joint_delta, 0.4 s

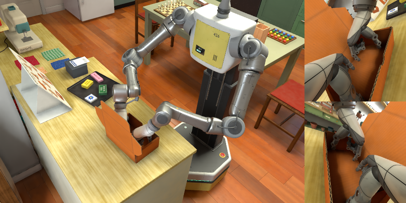R joints 43 29 -49 91 49 -60 11, 675 -47 17, -5 5 -100, 69 72 0, 59, tips 10 -1 133, 16 102 135, 7 47 80, -11 43 72. L joints 38 26 -46 98 30 -70 25, 664 63 26, 0 3 -100, -84 55 2, 57, tips 11 -1 134, 16 -102 136, 7 -47 80, -11 -43 71. Torso joints 789. Camera 1231 710 1096, -52 -53 -67, -74 68 4

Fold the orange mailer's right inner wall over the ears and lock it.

R499501501504499499502498t500502500i499501501m500500500r501499501 L499501500504497497502504t499504500i500501500m500500500r500500500
